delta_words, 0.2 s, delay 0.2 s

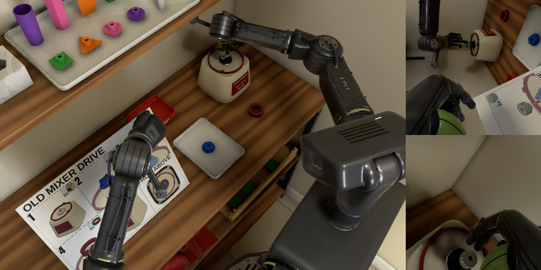R 94 976 983, -2 100 0, 45 1 89, 33, tips 15 22 124, 24 71 125, 6 70 125, -10 40 66, -22 39 60. L -146 840 551, -50 73 48, -69 0 -72, 31, tips 15 -15 124, 15 -78 125, 6 -44 74, -10 -40 66, -21 -39 60. Base. Camera 1144, 1 84 55, 100 -1 0

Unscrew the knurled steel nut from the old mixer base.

R down 1 near 2 tipnear 1 cw 33 open 1t500500500i500499500m500500500r500500500l500500499 L near 1 tipaway 0 open 1t500499500i500500500m500500500r500500500l500500500 B500500500
